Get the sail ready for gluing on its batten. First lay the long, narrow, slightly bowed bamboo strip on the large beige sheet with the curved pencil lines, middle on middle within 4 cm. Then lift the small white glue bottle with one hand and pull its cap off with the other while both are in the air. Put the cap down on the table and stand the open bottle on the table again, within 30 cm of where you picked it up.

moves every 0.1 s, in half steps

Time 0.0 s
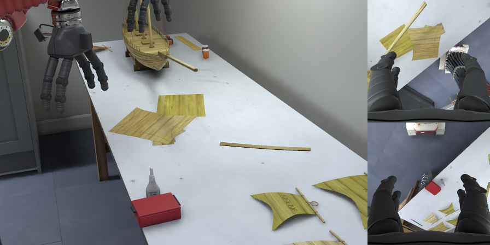C523 R441592511500600500547500588126t518426647i518574647m482574647r482426647e374546464 L473577619500600500453500412126t518574647i518426647m482426647r482574647e408527668

R498496501 L498498501
hold
hold
hold
hold
hold
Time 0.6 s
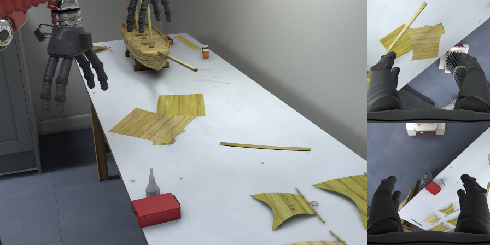C523 R441592511500600500547500588126t518426647i518574647m482574647r482426647e374546465 L473578619500600500453500412126t518574647i518426647m482426647r482574647e408527668

hold
hold
hold
L501496498
L510500492t500496500i500504500m500504500r500496500
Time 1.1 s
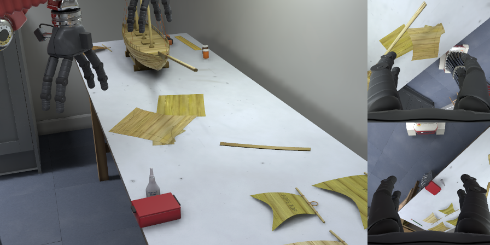C523 R441592511500600500547500588126t518426647i518574647m482574647r482426647e374546465 L474578618500600500453500412126t518574647i518426647m482426647r482574647e408526668

R500498500 L523506484t500493500i500508500m500508500r500492500
L544514468t500490500i500510500m500510500r500490500
L562520455t500490500i500510500m500510500r500490500
R498498499 L578530443499498498500t500491500i500510500m500510500r500490500
L588538435500498494500t500494500i500510500m500510500r500490500
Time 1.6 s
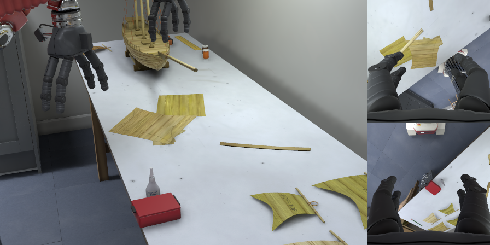C523 R441592510500600500547500588126t518426647i518574647m482574647r482426647e374546465 L490584607500600500454500411101t518559647i518442647m482442647r482558647e419525654

L588546435498496491500t500495500i500511500m500511500r500489500
L586554436495494486500t500494500i500511500m500511500r500489500e559540435
L582562444495492482500t500493499i500511497m500511497r500489497e550548454
L582570450491490479500t500492500i500511493m500511493r500489493
L579572455490488476500t500492500i500511489m500511489r500489489
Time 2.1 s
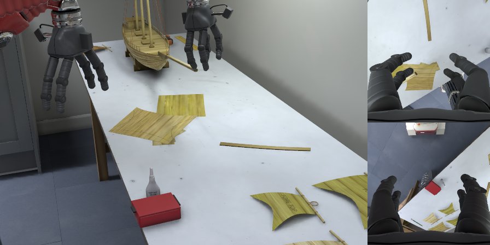C523 R441592510500600500547500588126t518426647i518574647m482574647r482426647e374546464 L514602591514599496460502408073t518548647i518460642m482460642r482540642e434534636

L578578459490486475500t500492497i500510487m500510487r500490487
L577580467490486475500t500491493i500510491m500510491r500490491
L578582474490486475500t500491490i500510495m500510495r500490495
L573576483489488478500t500491487i500503498m500503498r500497498
L563564488491490481500t500491491i500503499m500503499r500497499
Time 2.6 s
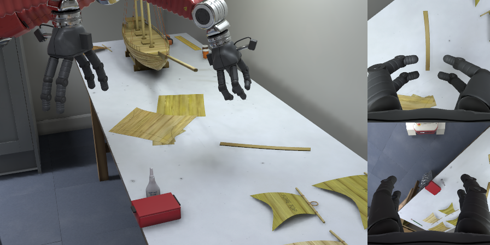C523 R441592510500600500547500588126t518426647i518574647m482574647r482426647e374546464 L535624583533594491472501404044t518533633i518473631m482473631r482527631e443548624

L543542493494494486500t500492495i500503500m500503500r500497500
L528526497494496490500t500493499
L513508499t500502503i500503499m500503499r500497499
Lt500495499i500515494m500515494r500485494
L498494499501500498500t500497499i500501500m500501500r500499500
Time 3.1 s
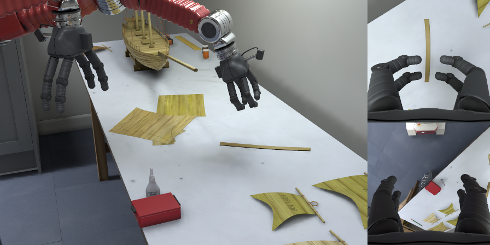C523 R441592510500600500547500588126t518426647i518574647m482574647r482426647e374546464 L541629582539591489475500403027t518526632i518482628m482482628r482518628e445555621

Li500497501m500497501r500503501
L499496502i500493503m500493503r500507503
hold
R498498501 L498498501
R498508501e512544495 L498510501e502506499
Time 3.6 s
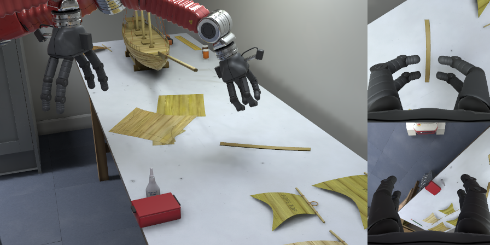C523 R441592511500600499547500588126t518426647i518574647m482574647r482426647e374546464 L541630582540591490475500403032t518524631i518476631m482476631r482524631e445555621

R500526500e525590490 L499528502e505516491
R502546499e529614491 L500546500e505528491
R501552498e529616493 L501550498e506532493
R498548501500500500500e525606499 L498548501500500500500e507534496
R497544503e522594502 L498542501e507530498
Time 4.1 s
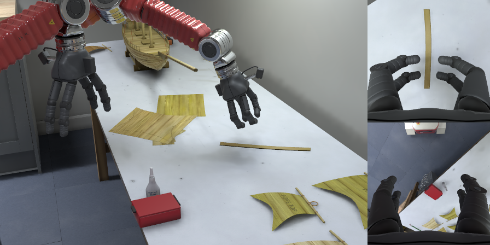C523 R441606510500600500547500588126t518426647i518574647m482574647r482426647e381574462 L541644582539592490475500403032t518524631i518476631m482476631r482524631e446562619

R498532501e516566502 L498530501e504522499
R496520501e513544499 L498516501e502516501
Re509524498 Le499510502
R498496501 L498496499
hold
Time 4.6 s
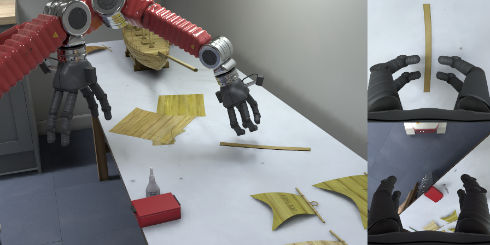C523 R441609510500600500547500588126t518426647i518574647m482574647r482426647e384585462 L541647582539591490475500403032t518524631i518476631m482476631r482524631e447565620

L498494501
hold
hold
L502502501
L504506499
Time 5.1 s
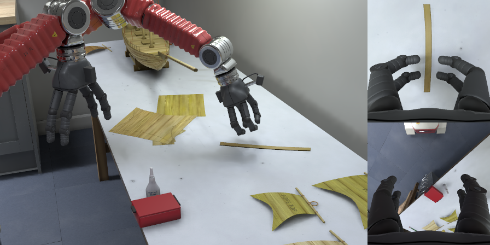C523 R440609510500600500547500588126t518426647i518574647m482574647r482426647e384584462 L541647582539591490475500403032t518524631i518476631m482476631r482524631e447566620

L511520497
L518530495e510542492
L520536495e514552494
L519538499498502499500e512552493
L513534497e508542492
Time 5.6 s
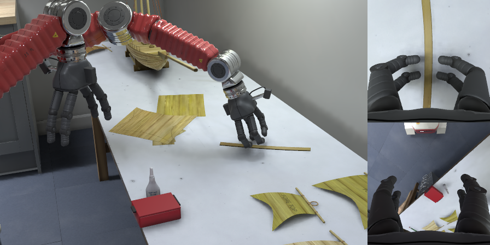C523 R441609510500600500547500588126t518426647i518574647m482574647r482426647e384585462 L546657581539592489474500403032t518524631i518476631m482476631r482524631e450577617

L506522500e504526495
L500518500e503518497
L500512500e502512501
Lt500497500i500501500m500500501r500500501
Lt500493500i500505500m500504501r500496501
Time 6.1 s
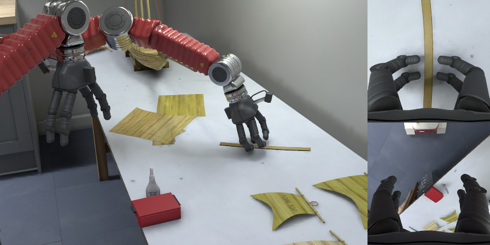C523 R440609510500600500547500588126t518426647i518574647m482574647r482426647e384585462 L547659580539591489474499404030t518522631i518477631m482476629r482523629e451581616

hold
Li500505500
Lt500498500i500505500m500503502r500496502
Li500505500m500503502
Lt500498500i500505500m500503502r500496502
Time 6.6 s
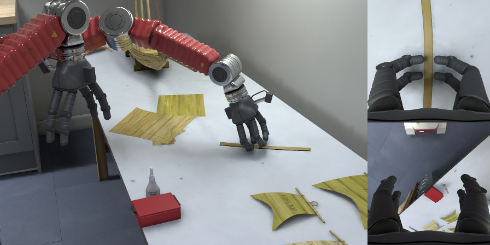C523 R440609510500600500547500588126t518426647i518574647m482574647r482426647e384585462 L547659580539591489474499403016t518516631i518485631m482481629r482518630e451581616

Lt500497500i500505500m500504501r500496501
Lt500497500i500505500m500504501r500496501
Lt500497500i500505500m500504501r500496501
L498510501t500496500i500505500
Li500505500m500498502r500501502
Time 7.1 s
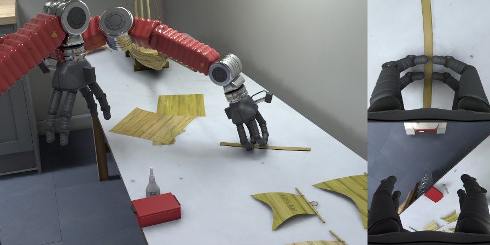C523 R440609510500600500547500588126t518426647i518574647m482574647r482426647e384585462 L547659580539591489474499404004t518511631i518492631m482484629r482514630e451581616

Lt500496500i500505500r500501501
Lt500496500
Lt500496499m500499501
Lt500496499
Lt500499499i500503498m500501501r500499501
